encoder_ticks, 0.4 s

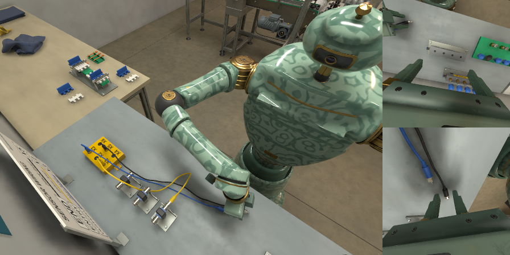R joints 106 22 -96 102 125 -84 -4, 462 1 890, -10 27 -96, -96 -28 2, 31. L joints 136 37 -99 83 162 -131 95, 539 221 1113, 0 0 -100, 0 100 0, 110. Torso joints 222. Base. Camera 682 -21 1531, -47 -38 -79, -61 79 -2
3260,2301,961,3209,3473,1094,2000,31,3597,2466,923,2989,3897,556,3127,110,222,0,0,2048

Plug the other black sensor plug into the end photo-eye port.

3237,2301,954,3208,3443,1108,1994,31,3596,2466,923,2989,3896,556,3126,110,222,0,0,2048
